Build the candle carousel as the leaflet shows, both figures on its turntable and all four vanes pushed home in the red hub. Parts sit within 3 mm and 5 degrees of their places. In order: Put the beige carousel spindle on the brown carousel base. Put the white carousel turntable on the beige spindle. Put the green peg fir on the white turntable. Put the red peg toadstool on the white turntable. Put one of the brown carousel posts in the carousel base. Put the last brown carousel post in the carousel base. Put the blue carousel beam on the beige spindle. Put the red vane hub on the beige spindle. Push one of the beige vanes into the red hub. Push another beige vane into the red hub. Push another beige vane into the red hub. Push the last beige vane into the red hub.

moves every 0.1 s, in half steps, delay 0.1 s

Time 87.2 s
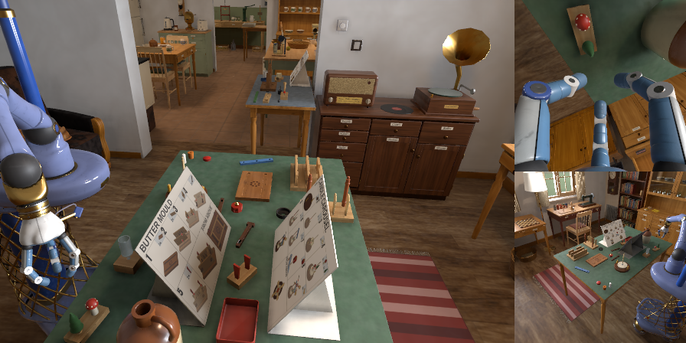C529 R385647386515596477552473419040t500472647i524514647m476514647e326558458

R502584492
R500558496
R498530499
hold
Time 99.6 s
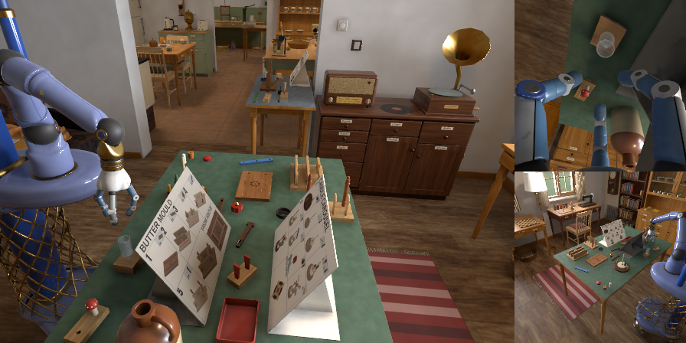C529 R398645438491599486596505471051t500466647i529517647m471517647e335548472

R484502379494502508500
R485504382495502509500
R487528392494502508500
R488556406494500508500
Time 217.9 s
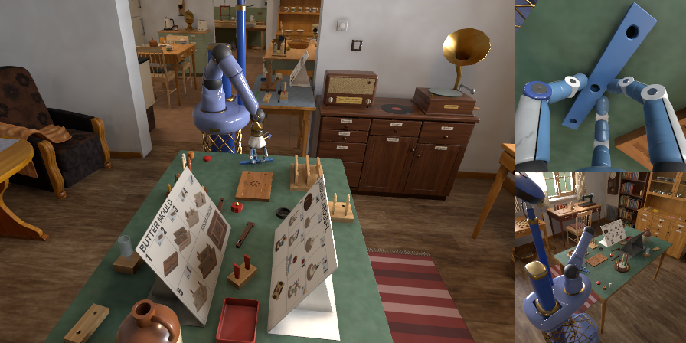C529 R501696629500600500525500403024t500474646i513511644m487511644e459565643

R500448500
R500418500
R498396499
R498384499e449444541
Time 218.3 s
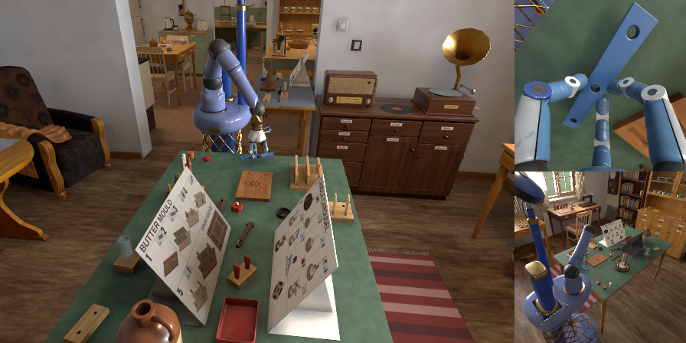C529 R501685629500600500525499403023t500474646i512511643m488511643e455558647

R498380499
R493380496
R486380493502502501500
R470388484502504501500
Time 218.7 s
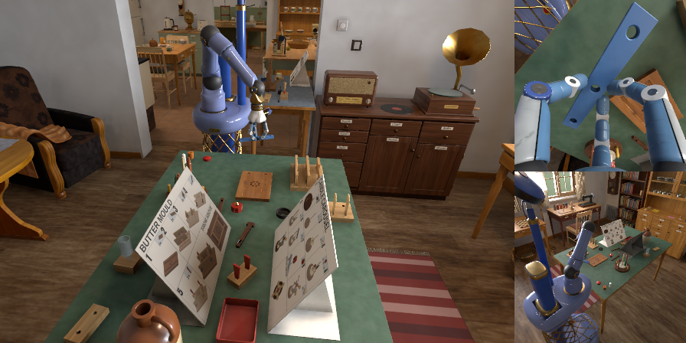C529 R500659629501600499525499403023t500474646i512511643m488511643e444545659

R448398475502508501500
R425420466502510501500
R408442456502512501500e455482535
R397464451502514501500
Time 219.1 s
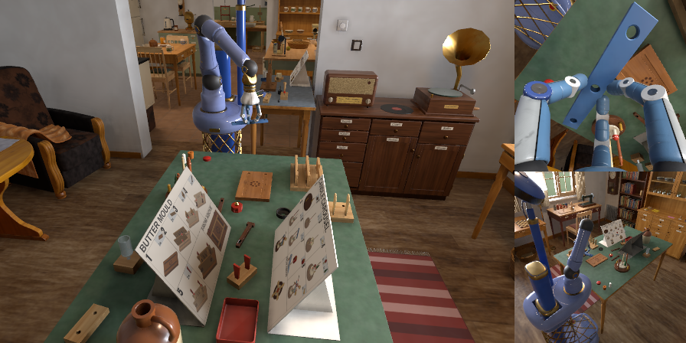C529 R489637624501600499520499402023t500474646i512511643m488511643e436536672

R392484448502516501500
R389494449500516500500
R389498449500516500500
R389500449499514502500
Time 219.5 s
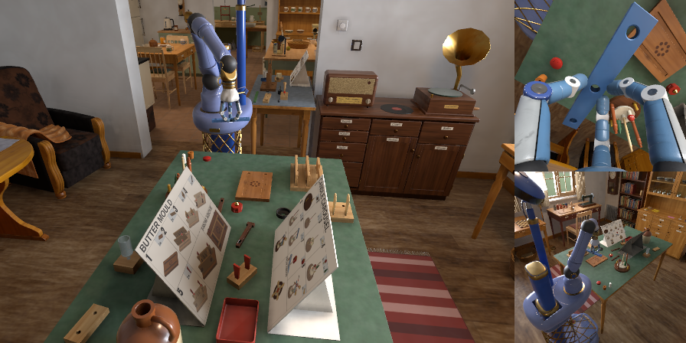C529 R466633613501600500509500400023t500474646i512511643m488511643e427535675

R391500450499514502500
R394500453500514500500e458516485
R401500457500514500500e459520483
R422500464499512502500e471516487
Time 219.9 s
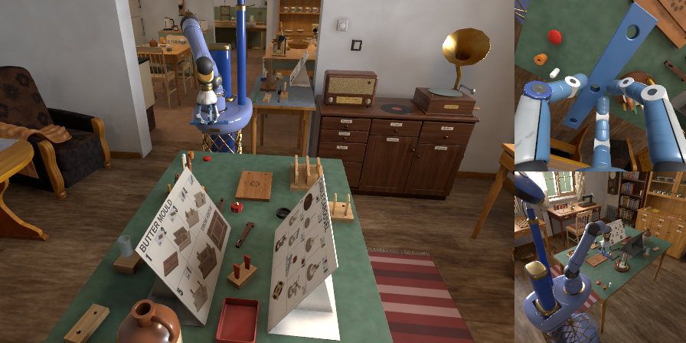C529 R442632602502600500498500400023t500474646i512511643m488511643e418538673

R449500476499508502500
R474500489
hold
R500500500499500502500
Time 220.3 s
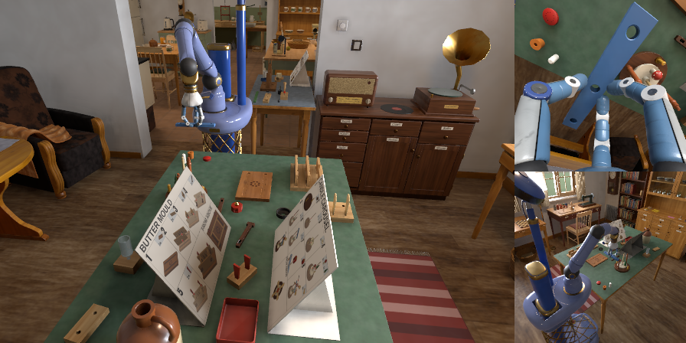C529 R430633596502600500492501400023t500474646i512511643m488511643e413541670

hold
hold
B498495500
B494488500
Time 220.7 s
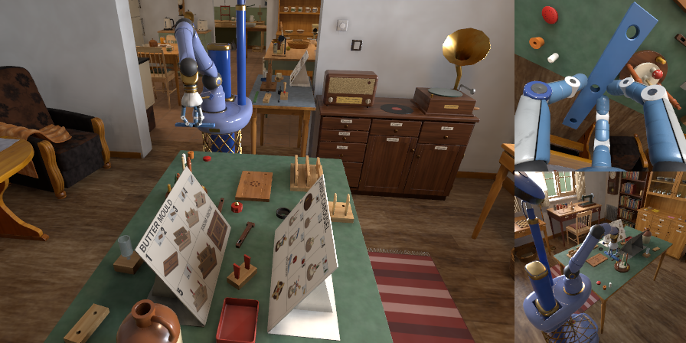C529 R429633596501600500492500400023t500474646i512511643m488511643e414541670

R496498503 B490480500
B487474499
B484468499
B481463499
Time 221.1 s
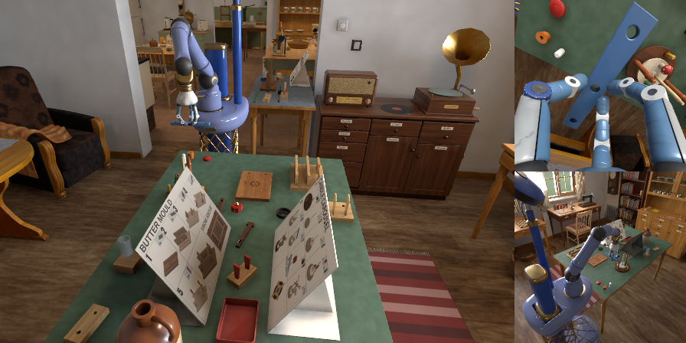C529 R422633601501600500492500400023t500474646i512511643m488511643e406541675

B480460499
B479460499
B480461499
B481463499
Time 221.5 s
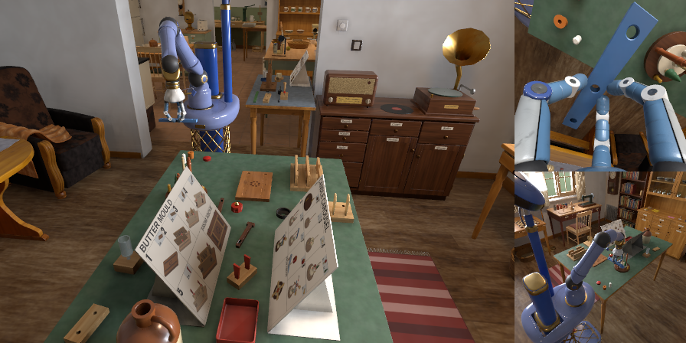C529 R405633611501600500491500400023t500474646i512511643m488511643e390541685

B484468499
B487474499
B491481500
B495490500
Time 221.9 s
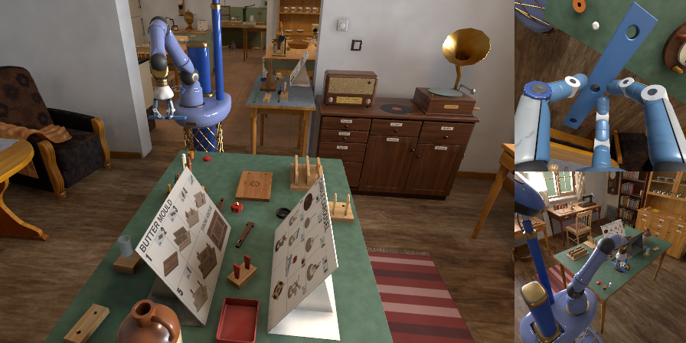C529 R391632620501600500491500400023t500474646i512511643m488511643e376541694

hold
hold
hold
hold
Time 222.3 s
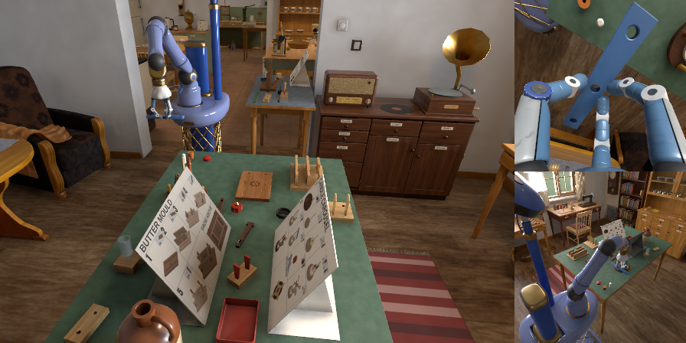C529 R389633621501600500491500400023t500474646i512511643m488511643e374541696

B500499501
B500497506
B500493512
B500489519
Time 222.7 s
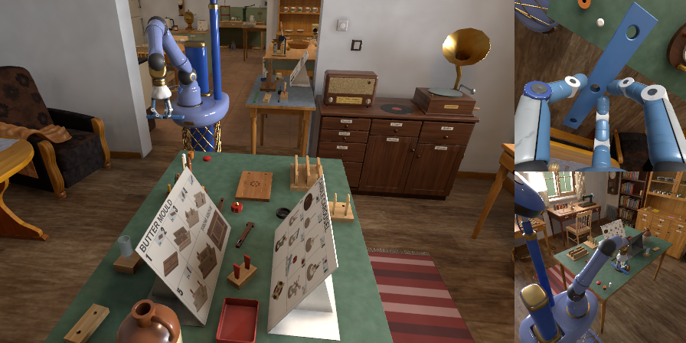C529 R389633621501600500492500400023t500474646i512511643m488511643e373541695

B500485526
B501481532
B501477539
B501473545
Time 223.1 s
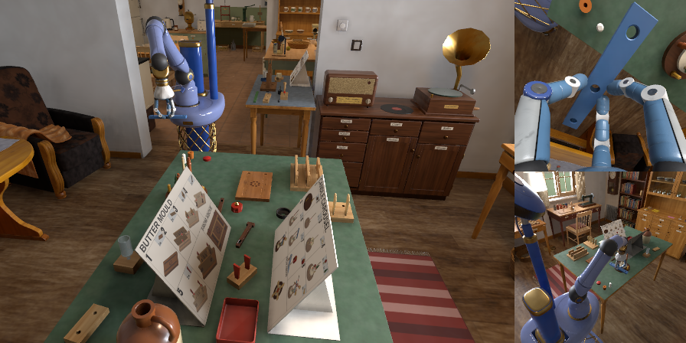C529 R393632621501600500499500400023t500474646i512511643m488511643e371541694

B501469551
B501466556
B501464561
B502461566
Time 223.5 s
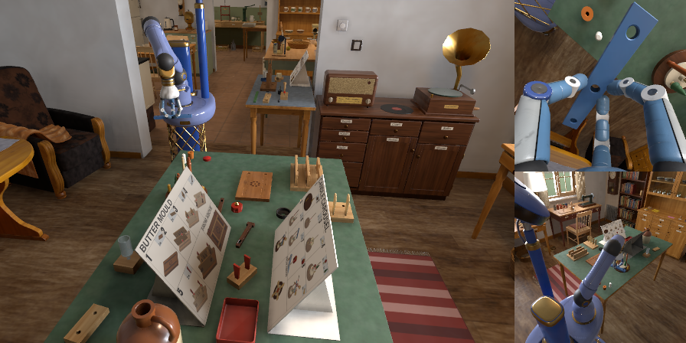C529 R399633622501600500515500401023t500474646i512511643m488511643e367541691

B503458570
B503456573
B502455576
B503454578
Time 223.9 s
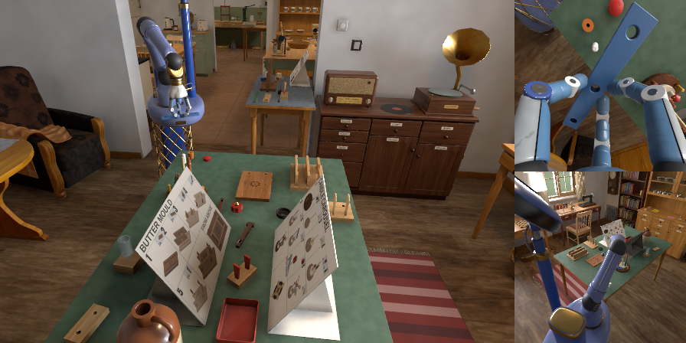C529 R408633625501600500536500407023t500474646i512511643m488511643e362541686

B503452580
B503451582
B503450583
B503450583
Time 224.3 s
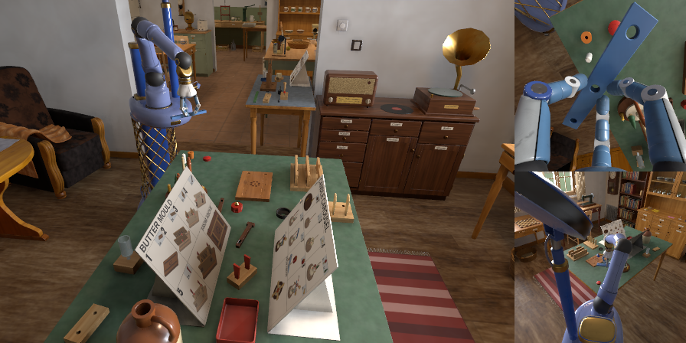C529 R418633631501600501557500418023t500474646i512511643m488511643e358541678

B503451583
B504451582
B504452580
B503453578
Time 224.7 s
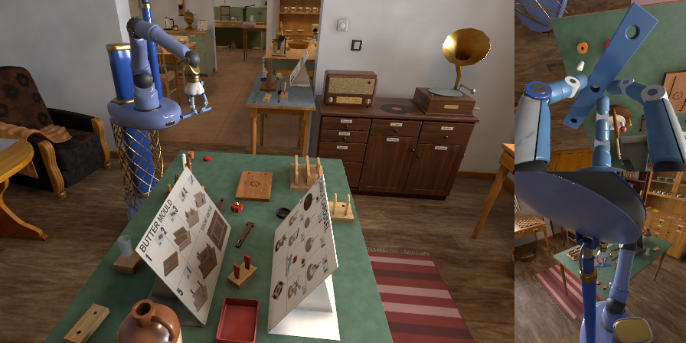C529 R425632640501600501576500435023t500474646i512511643m488511643e356541670

B502455576
B502457573
B502459568
B502461564
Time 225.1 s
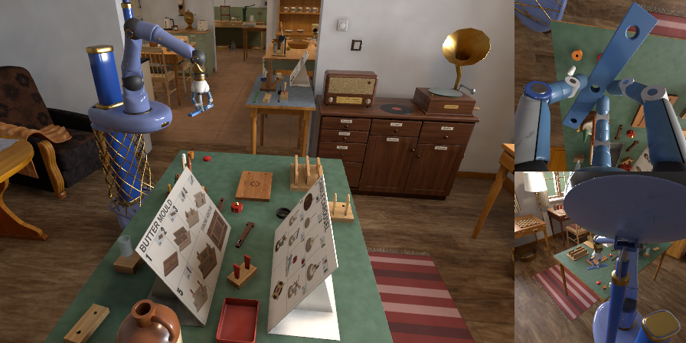C529 R430632649500600501589500455023t500474646i512511643m488511643e356541662

B502464560
B502467555
B501471550
B501474544
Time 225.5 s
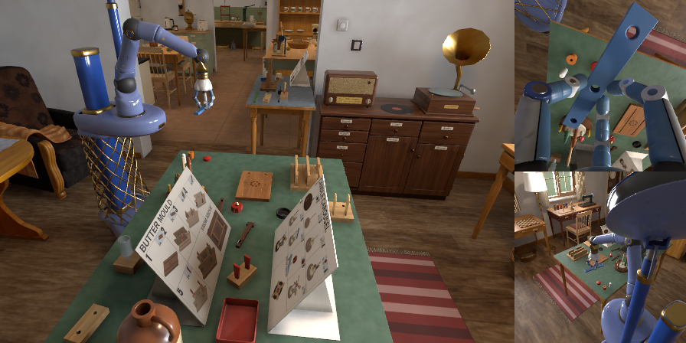C529 R433633656500600501595500470023t500474646i512511643m488511643e357541656

B501477537
B500481531
B500486525
B500490518
